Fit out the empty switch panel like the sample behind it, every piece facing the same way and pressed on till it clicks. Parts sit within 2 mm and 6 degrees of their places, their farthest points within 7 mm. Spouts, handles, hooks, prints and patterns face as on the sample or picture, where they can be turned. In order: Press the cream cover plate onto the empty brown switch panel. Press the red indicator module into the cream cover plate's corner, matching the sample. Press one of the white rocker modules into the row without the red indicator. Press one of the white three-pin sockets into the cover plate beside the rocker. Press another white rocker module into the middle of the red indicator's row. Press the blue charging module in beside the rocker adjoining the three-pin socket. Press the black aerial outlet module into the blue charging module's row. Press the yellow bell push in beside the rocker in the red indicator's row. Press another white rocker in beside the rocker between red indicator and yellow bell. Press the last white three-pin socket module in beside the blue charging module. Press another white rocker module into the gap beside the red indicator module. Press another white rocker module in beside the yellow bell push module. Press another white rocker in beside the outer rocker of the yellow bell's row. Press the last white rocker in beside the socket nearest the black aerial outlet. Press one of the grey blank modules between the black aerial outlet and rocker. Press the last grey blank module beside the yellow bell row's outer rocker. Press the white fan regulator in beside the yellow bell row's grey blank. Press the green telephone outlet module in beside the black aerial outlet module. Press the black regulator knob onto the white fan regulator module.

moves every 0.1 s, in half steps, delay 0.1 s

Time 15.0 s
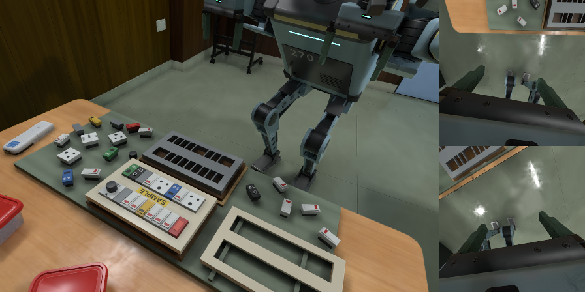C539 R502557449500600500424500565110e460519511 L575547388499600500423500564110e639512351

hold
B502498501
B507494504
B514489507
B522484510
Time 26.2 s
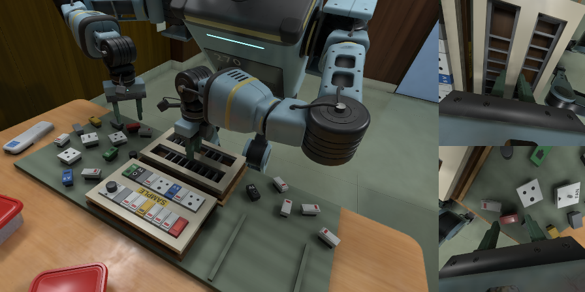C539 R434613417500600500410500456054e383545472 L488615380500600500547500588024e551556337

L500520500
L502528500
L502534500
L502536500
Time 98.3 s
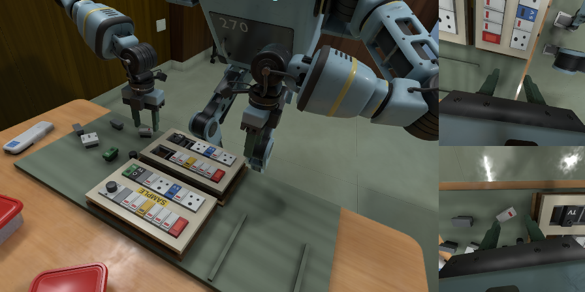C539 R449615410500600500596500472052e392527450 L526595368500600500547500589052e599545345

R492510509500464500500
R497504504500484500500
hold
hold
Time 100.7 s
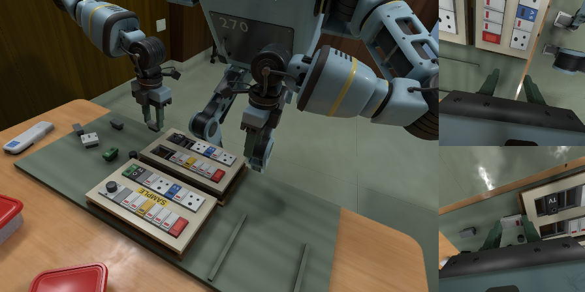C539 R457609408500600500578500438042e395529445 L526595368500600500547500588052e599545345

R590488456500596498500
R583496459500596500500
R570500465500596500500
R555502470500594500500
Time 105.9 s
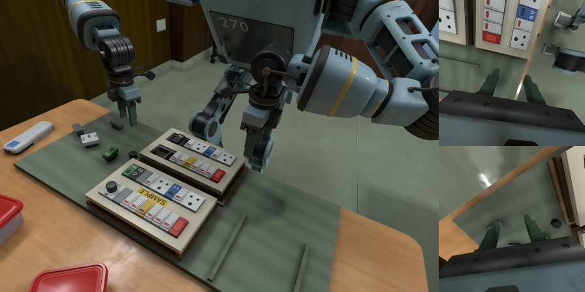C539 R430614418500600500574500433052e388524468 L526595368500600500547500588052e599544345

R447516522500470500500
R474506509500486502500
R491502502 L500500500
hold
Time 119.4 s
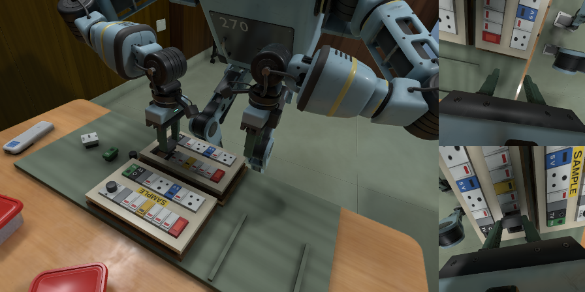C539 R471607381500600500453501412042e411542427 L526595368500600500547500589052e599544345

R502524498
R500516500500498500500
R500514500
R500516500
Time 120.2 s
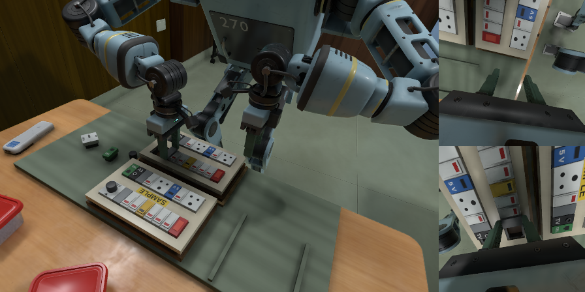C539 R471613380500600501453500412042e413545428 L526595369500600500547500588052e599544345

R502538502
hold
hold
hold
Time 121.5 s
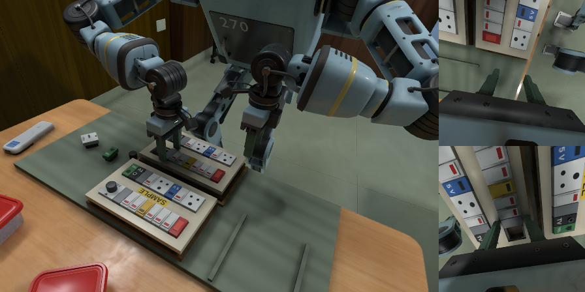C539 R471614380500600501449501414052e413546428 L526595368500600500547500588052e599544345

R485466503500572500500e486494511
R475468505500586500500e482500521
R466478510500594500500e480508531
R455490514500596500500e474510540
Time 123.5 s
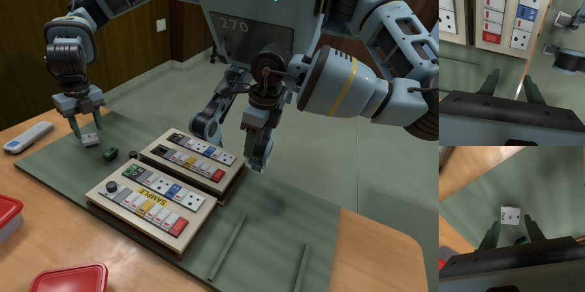C539 R409614398500600501566499575052e394548472 L526595368500600500547500589052e599545345

R496510501500532500500
R498502500500514500500
hold
hold
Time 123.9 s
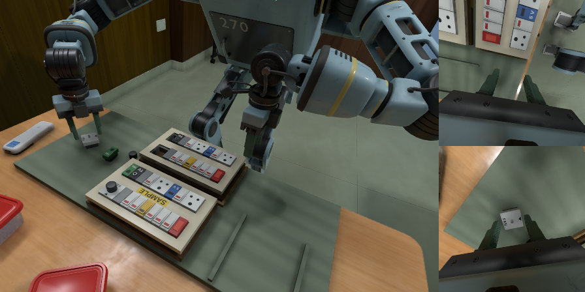C539 R408617399501600501586499551052e395549473 L526595368500600500547500589052e599545345

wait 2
R500512500
R500520500
R500516500
R500506498500500502479
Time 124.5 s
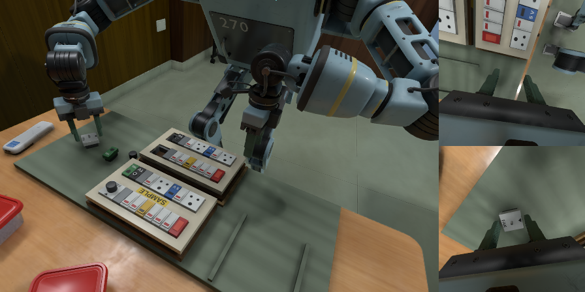C539 R408619399501600501586499551052e396550472 L526595369500600500547500588052e599545345

hold
hold
hold
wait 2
R500498500500498500500
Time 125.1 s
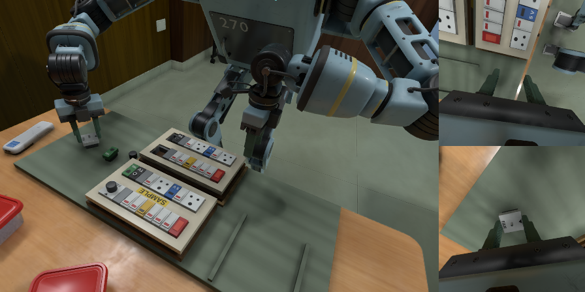C539 R408620399500600501586500551042e396551472 L526595369500600500547500588052e599545345

R500496500500492500500
R502488500500478500500
R506472499500452500500
R511456496500428500500
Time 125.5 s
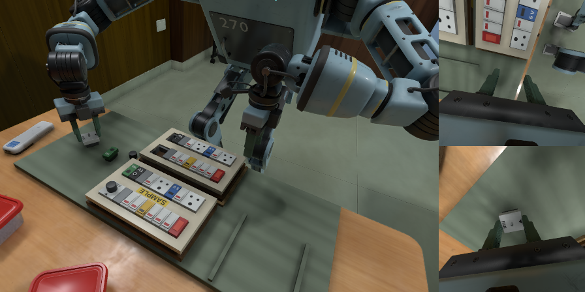C539 R408618399500600501579500562042e396550472 L526595368500600500547500588052e599545345

R520450494500412500500e487472491
R530452494500406500500e488472488
R540464492500406500500
R551480488500406500500
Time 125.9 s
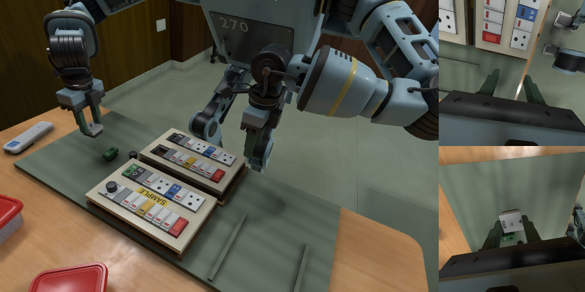C539 R413608397499600500525500597042e393545471 L526595368500600500547500589052e599545345

R562494484500404500500
R571498483500404500500e508504459
R579500483500406500500e512504451
R583498480500406500500e517506446
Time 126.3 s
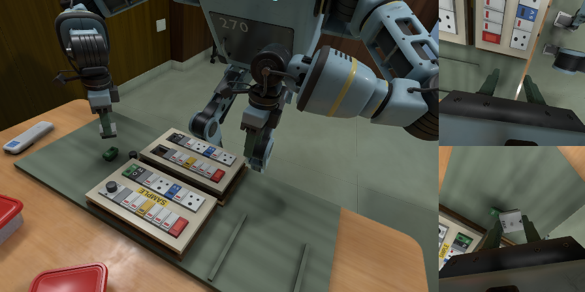C539 R427607394500600500455500589042e394545464 L526595369500600500547500588052e599545345

R583500480500406500500e521508443
R583500480500404500500e524506441
R579500481500404500500e526502442
R573500482500404500500e525500444
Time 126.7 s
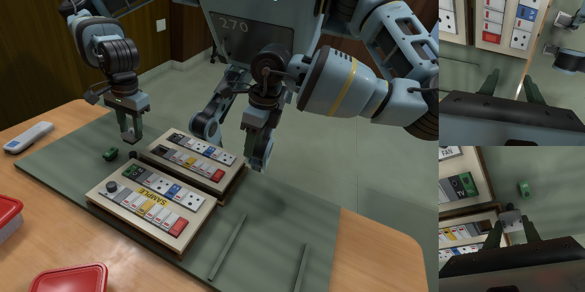C539 R446606389500600500407500537042e399547451 L526595368500600500547500588052e599545345

R564500484500406500500e524496448
R558500487500406500500e521492453
R545498488500404500500
R534500492500406500500
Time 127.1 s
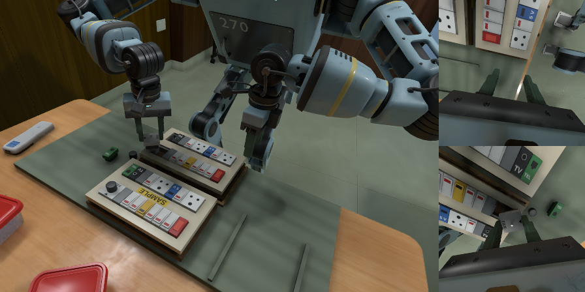C539 R459607386500600500406500467042e404546440 L526595369500600500547500588052e599545345

R524500494500410498500
R515500497500416500500
R509500498500440500500
R504498499500468500500e500488490
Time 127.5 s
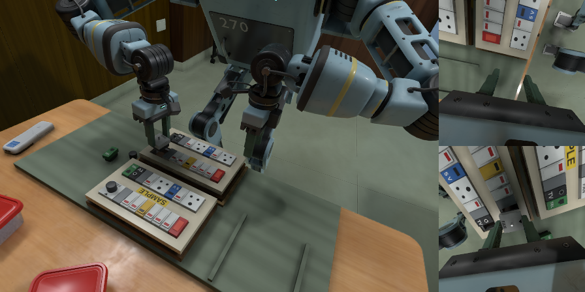C539 R464607385500600501445501417042e406543434 L526595369500600500547500588052e599545345

R500500500500486500500
R500500500
hold
hold
hold
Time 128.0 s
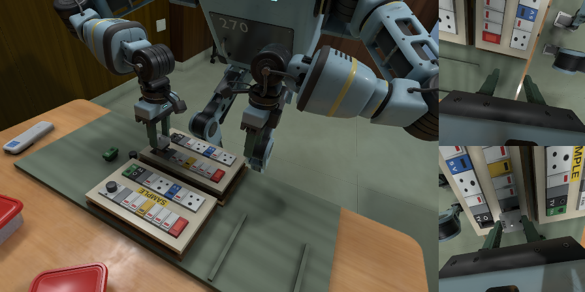C539 R464607384500600501453501412042e406542433 L526595368500600500547500589052e599545345

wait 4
R500512500
R500524502
R500526502
R500520500
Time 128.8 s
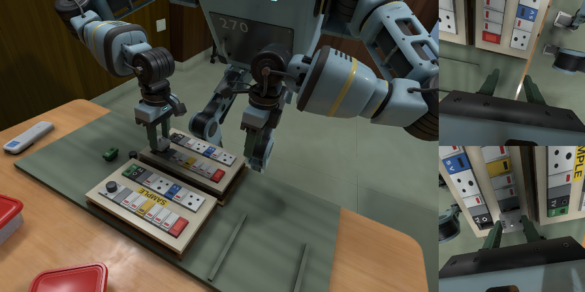C539 R464609384500600501453501412042e406543434 L526595368500600500547500589052e599545345

R500516500
R500514500
R502518500
R502524500
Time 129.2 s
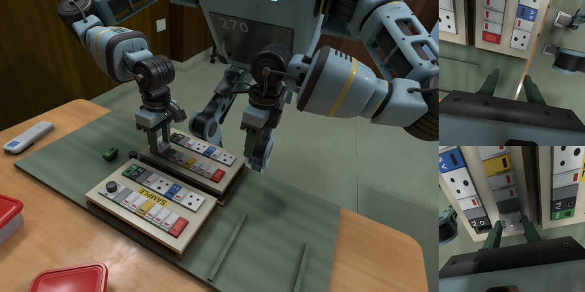C539 R464613385500600501453501412042e407545434 L526595369500600500547500589052e599545345

R500526500
R500530500
R500532500
hold
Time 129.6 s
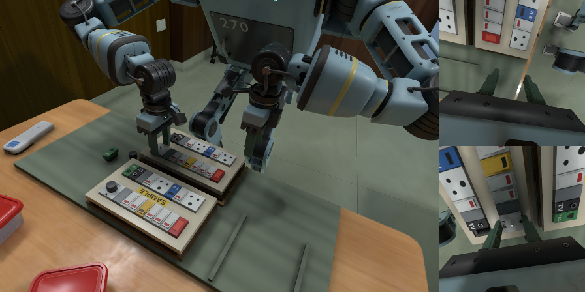C539 R464615384500600500453500412042e408546434 L526595369500600500547500588052e599545345

hold
R500516502
R500504500500500500510
R500502500
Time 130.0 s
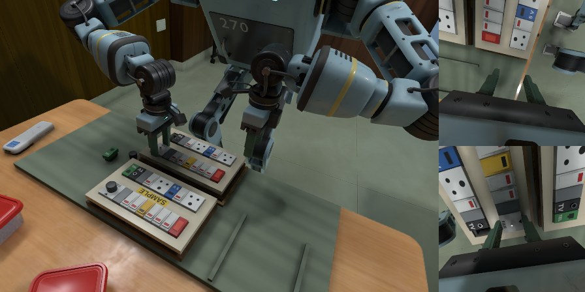C539 R464615384500600500453500412042e408546434 L526596369500600500547500589052e599545345

hold
R502498500
hold
R500494500500510500500
R498486500500524500500
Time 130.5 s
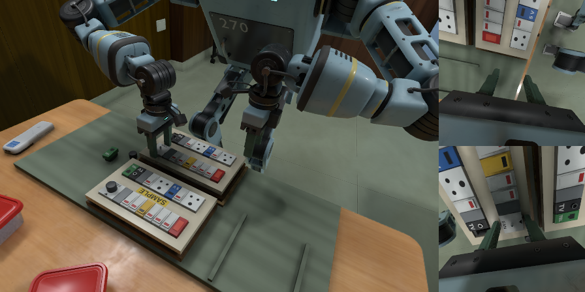C539 R464615384500600500453500412052e408546434 L526595368500600500547500588052e599545345

R492476500500548500500e493492507
R485466501500574500500e489494512
R478468500500590500500e488500518
R469478500500594498500e487506524
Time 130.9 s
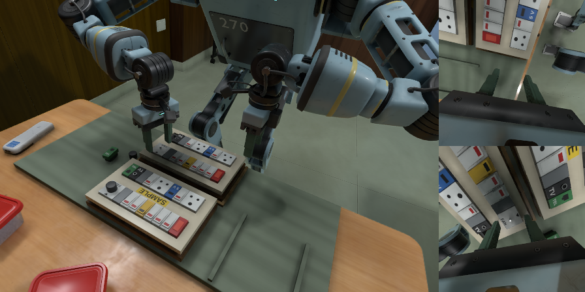C539 R462610384500600500425500433052e406545435 L526595368500600500547500588052e599545345

R460488498500594498500e486508530
R449498500500596500500e485508534
R443500499500596500500e483506535
R439502500500596500500e483506535
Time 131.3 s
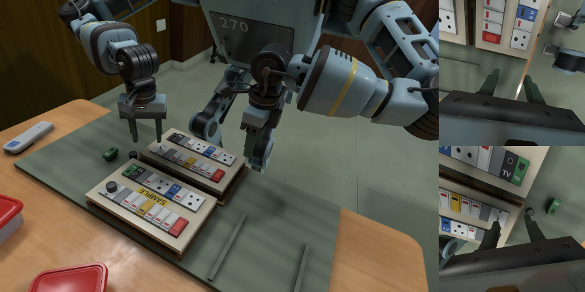C539 R454607384500600500400500499052e403547442 L526595368500600500547500589052e599545345

R435502500500596500500
R435502500500594500500
R441508499500594500500
R447518498502596500500e495510524
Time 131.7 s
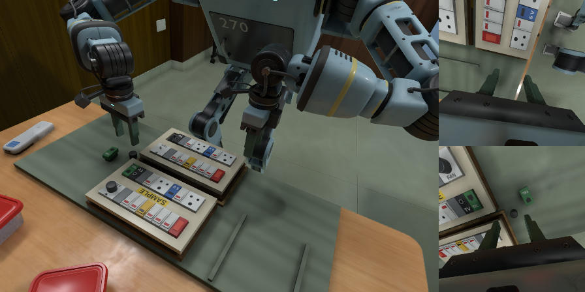C539 R440607384500600500424500565052e400548449 L526595369500600500547500589052e599545345

R457528500502596500500e500514518
R465534499500594500500e505520517
R476536499500592500500e509524516
R484530501500584500500e510522510
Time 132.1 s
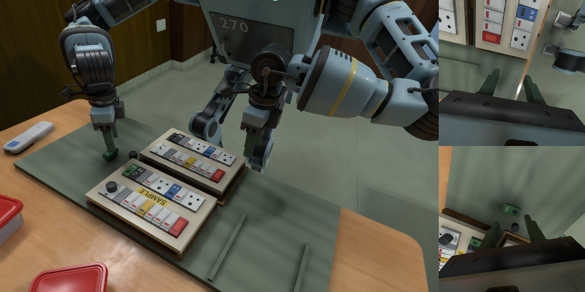C539 R430613384500600501486499599052e400552454 L526595368500600500547500589052e599545345

R492520500500560500500
R496510499500534500500
R498504500500514502500
R500500500500504502500
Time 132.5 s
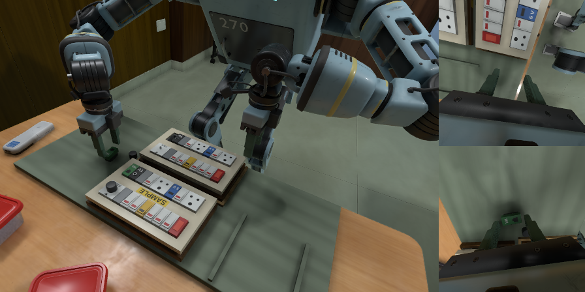C539 R428617384500600501530499595052e402555456 L526595368500600500547500589052e599545345

hold
hold
hold
R500512500
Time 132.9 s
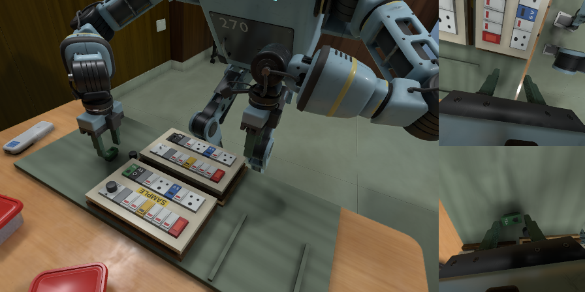C539 R428617384500600501533499594052e402556456 L526595369500600500547500588052e599545345

R500520500
R500516500
R500506500500502500479
hold
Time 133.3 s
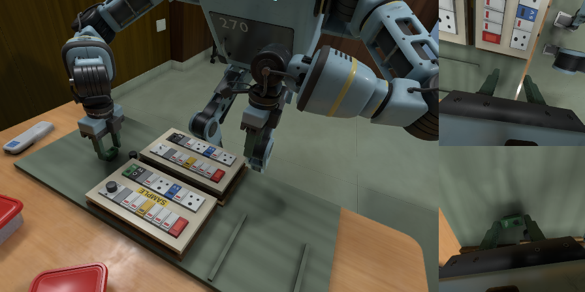C539 R428620384500600501534499594050e403557456 L526595369500600500547500588052e599545345

hold
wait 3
R500500500500498500500
R502496500500490500500
R504488501500476500500
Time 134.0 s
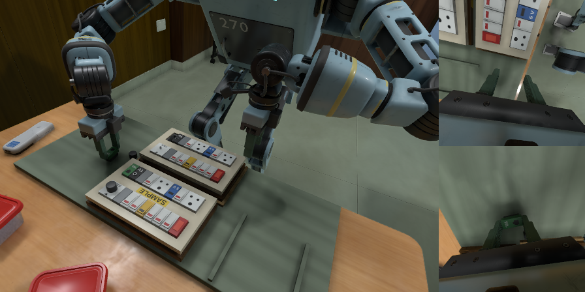C539 R428620384500600501533499594042e403557456 L526595369500600500547500588052e599545345

R507472503500450500500
R513456507500426500500
R525446509500412500500e481464494
R536446513500406500500e483464491
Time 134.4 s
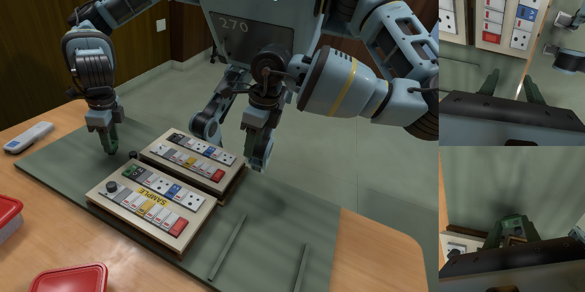C539 R430613385499600500490500600042e401554455 L526595369500600500547500588052e599545345

R547458519500404500500e489476492
R556476525500404500500e496486489
R566490529500406500500e501494486
R572496530500406500500e506498481
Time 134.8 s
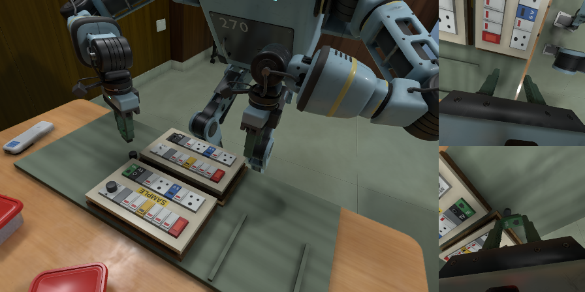C539 R440606389499600500433500575042e398548453 L526595369500600500547500589052e599545345

R573500531502406500500e511500476
R574500529502404500500e514500472
R570500528500404500500e514498470
R562500526500406500500e512498470
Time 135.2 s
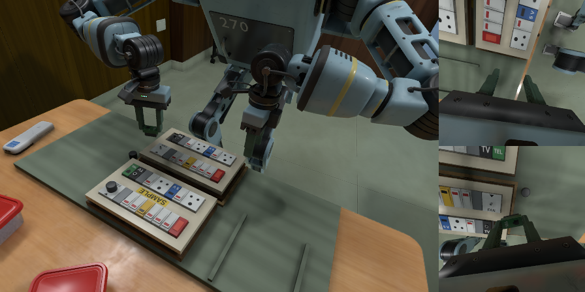C539 R458605396500600500400500503042e401548448 L526595368500600500547500589052e599545345

R551502522500406500500e510494469
R541502518502404500500e510490471
R530502512502408498500e507486475
R519506508500416498500e506486481
